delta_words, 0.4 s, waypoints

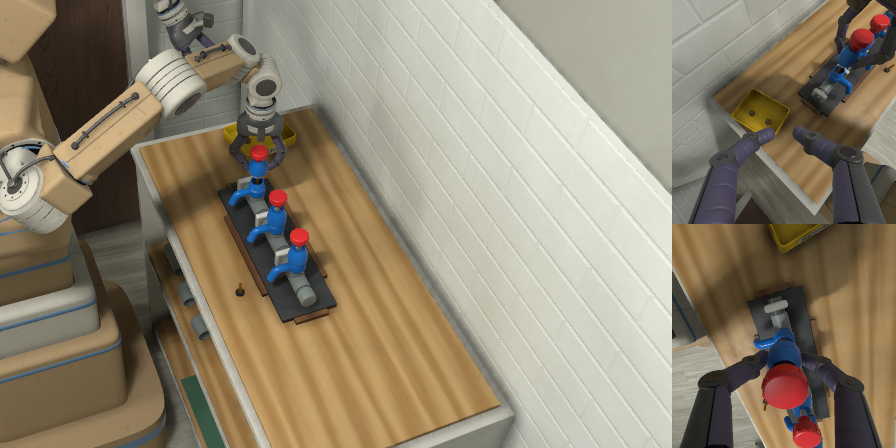R -33 1355 1376, 0 100 0, 99 0 11, 31, tips 0 -24 145, 0 24 146. L -141 1288 1570, 54 82 -21, -35 -1 -94, 20, tips 0 18 146, 0 -18 146. Base. Camera 1512, 7 74 67, 100 -10 0

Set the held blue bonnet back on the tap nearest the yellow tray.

R down 10 close 15t500538479i500448464 L right 0 open 1t500500500i500500500 B500500500
